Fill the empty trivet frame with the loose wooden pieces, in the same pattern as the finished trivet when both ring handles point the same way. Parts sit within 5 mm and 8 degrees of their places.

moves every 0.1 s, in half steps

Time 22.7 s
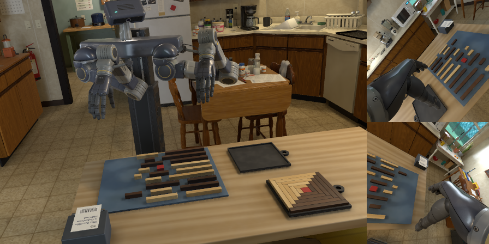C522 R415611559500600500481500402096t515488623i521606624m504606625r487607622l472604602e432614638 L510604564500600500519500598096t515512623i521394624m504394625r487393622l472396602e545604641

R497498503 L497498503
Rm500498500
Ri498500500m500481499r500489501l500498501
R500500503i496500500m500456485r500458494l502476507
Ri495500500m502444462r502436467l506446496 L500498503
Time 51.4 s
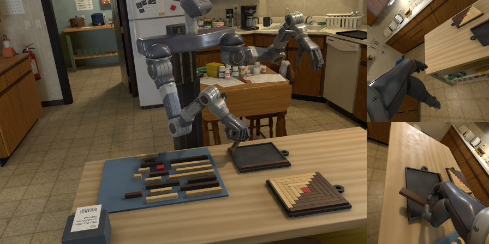C522 R547661568500600506592502460004t518533607i519559608m506544566r490541560l478540554e482659619 L641605650500600500458500591096t515512623i521394624m504394625r487393622l472396602e623604732

R602504487500448497500
R602506487500448497500
R594508486500452497500
R585508489500456497500
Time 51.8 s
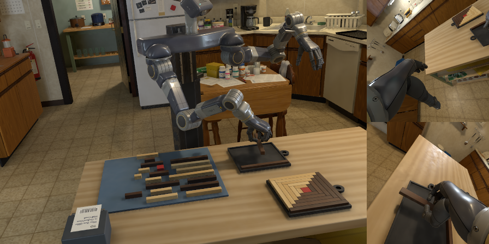C522 R569663565498600506600502497004t518533607i519559608m506544566r490541560l478540554e493647608 L641605650500600500458500591096t515512623i521394624m504394625r487393622l472396602e623604732

R567510490500466497500
R547510492499476496500
R523506498499486496500
R504500499
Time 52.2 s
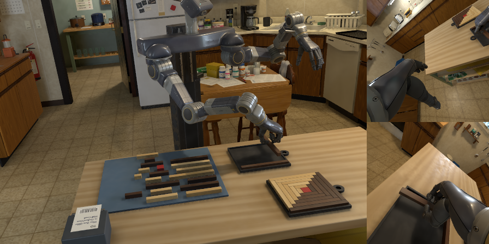C522 R579664564498600506599501514004t518533607i519559608m506544566r490541560l478540554e500637603 L641605650500600500458500591096t515512623i521394624m504394625r487393622l472396602e623604732

hold
hold
hold
hold
R511508498500504500500
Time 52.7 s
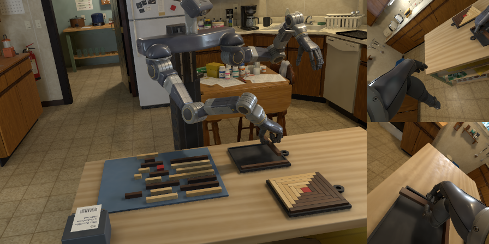C522 R579664563499600506599501513004t518533607i519559608m506544566r490541560l478540554e500637603 L641605650500600500458500591096t515512623i521394624m504394625r487393622l472396602e623604732

R523518492500506500500
R519518494501504499500
R506516497
R499508499
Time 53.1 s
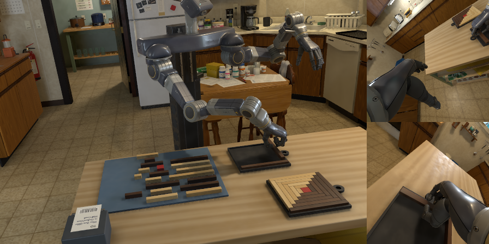C522 R583669562499600507599500510004t518533607i519559608m506544566r490541560l478540554e502635603 L641605650500600500458500591096t515512623i521394624m504394625r487393622l472396602e623604732

R497502497
R496498496
R497498494
R497504497
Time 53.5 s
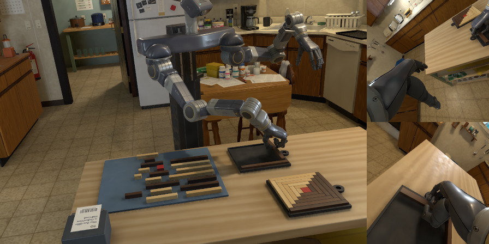C522 R583669561499600507599500510004t518533607i519559608m506544566r490541560l478540554e503635603 L641605650500600500458500591096t515512623i521394624m504394625r487393622l472396602e623604732

R497508500
R497510500
R497508500
R503506500
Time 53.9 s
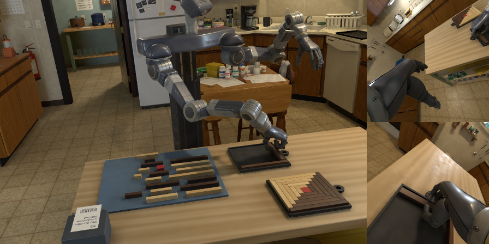C522 R583671561499600507599500510004t518533607i519559608m506544566r490541560l478540554e502635603 L641605650500600500458500591096t515512623i521394624m504394625r487393622l472396602e623604732

R507502502
R508500503
R506500503
hold
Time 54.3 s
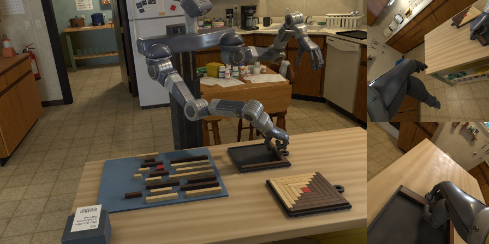C522 R584671561499600507599500510004t518533607i519559608m506544566r490541560l478540554e504634603 L641605650500600500458500591096t515512623i521394624m504394625r487393622l472396602e623604732

hold
R499500501
hold
Rt500502499i500497499
Rt500501500i500499500
Rt500499500i500501500
Rt500498500i500502500
R499500501t500496501i500504500
Rt500496500i500504500
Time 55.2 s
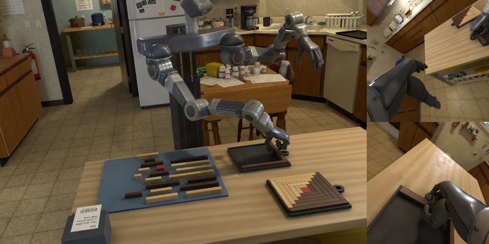C522 R585672561499600507599500510007t518531607i519561608m506544566r490541560l478540554e504634603 L641605650500600500458500591096t515512623i521394624m504394625r487393622l472396602e623604732

hold
Rt500500499i499503500m500500503r500500502l500500502
Rm500500506r500498503l501498503
R497488500t499501500m500500506r500498503
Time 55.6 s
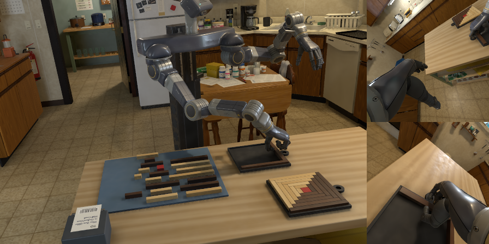C522 R585672561499600507599500510011t518528606i518564608m506544568r490541561l478540555e504634603 L641605650500600500458500591096t515512623i521394624m504394625r487393622l472396602e623604732

R494480500500502500500m500500505r500499503l501499503
R475478499499512501500
R449482501499524501500r500500502
R419482498500536500500r500500502l500500501
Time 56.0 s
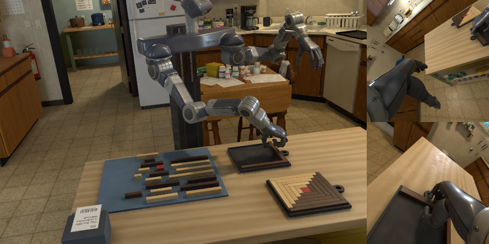C522 R580668561499600506600501501011t517529607i518565608m506544574r490540564l479539559e500639604 L641605650500600500458500591096t515512623i521394624m504394625r487393622l472396602e623604732

R400482498500546500500
R391486497500550500500r500501501l500500501
R390488496500552500500
R390490496500552503500
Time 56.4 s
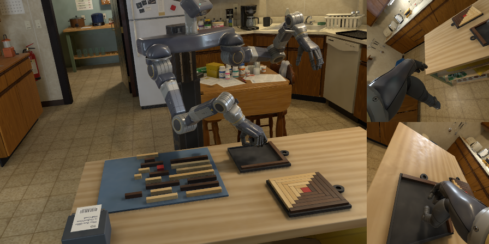C522 R557664560502600505593500464011t517529607i518565608m506544574r490540566l479539560e486654612 L640604650500600500458500591096t515512623i521394624m504394625r487393622l472396602e623604732

R390492496500550503500
R391494495501550501500
R390494496501552501500
R390496496500552503500
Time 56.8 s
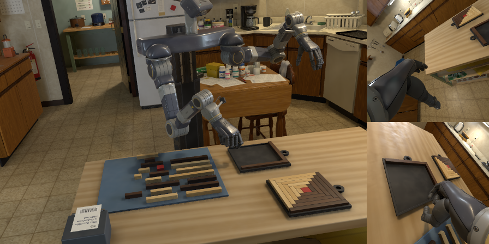C522 R533663558504600504572500431011t517529607i518565608m506544574r490540566l479539560e477662621 L641605650500600500458500591096t515512623i521394624m504394625r487393622l472396602e623604732

R391500495500552503500
R391502495500552503500
R393502496500550503500
R398506496500548503500
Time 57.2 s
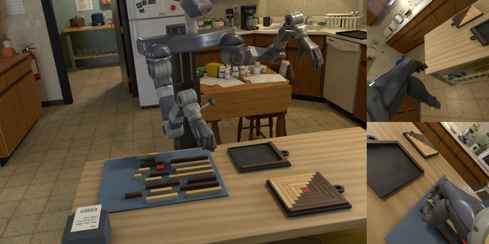C522 R509663557504600502540500408011t517529607i518565608m506544574r490540566l479539560e471666628 L641605650500600500458500591096t515512623i521394624m504394625r487393622l472396602e623604732

R407508497500544500500
R427508497500534500500
R446508498500524503500
R472506499500512503500
